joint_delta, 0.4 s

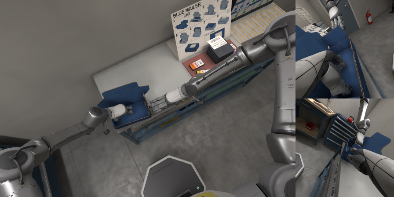R joints 84 62 -125 117 132 1 -60, 494 -211 941, 2 9 -100, 25 96 9, 40, tips 30 105 101, 29 155 104, 4 167 109, -19 157 105. L joints 76 39 -121 83 -11 12 83, 579 53 898, 0 0 -100, -14 99 0, 56, tips 13 -15 134, 26 -88 135, 7 -87 135, -11 -44 72. Torso joints 891. Base. Camera 278 -17 1786, 35 -11 -93, -46 -88 -7

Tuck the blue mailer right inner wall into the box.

R499501502499500499501503t497488512i500494508m500496505r500497503 L490496502490499505493501t500500500i500503501m501498501r500500500 B500500500
